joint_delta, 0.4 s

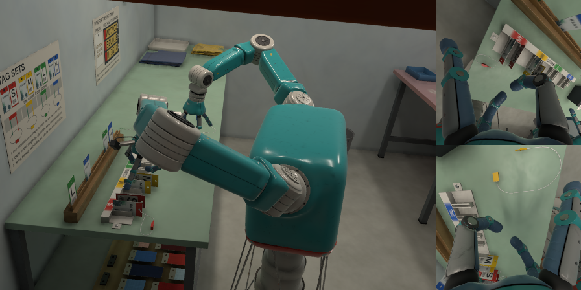R joints 116 77 -104 119 -75 68 97, 437 -261 122, 12 5 -99, -80 60 -7, 22, tips 0 -22 112, 96 0 108, 0 14 111, -96 0 109. L joints 126 67 -103 117 -68 62 68, 439 161 186, 20 -17 -96, 98 0 21, 13, tips 0 13 111, 93 0 111, 0 -13 111, -93 0 111. Torso joints 314. Base. Camera 25 1062 788, 19 -87 -46, -96 -26 8

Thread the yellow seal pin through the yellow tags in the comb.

R482525483489491506543491t500507500i500500500m500498499r500500500 L500500500500500500500501t500500500i504500497m500500500r497500497 B500500500
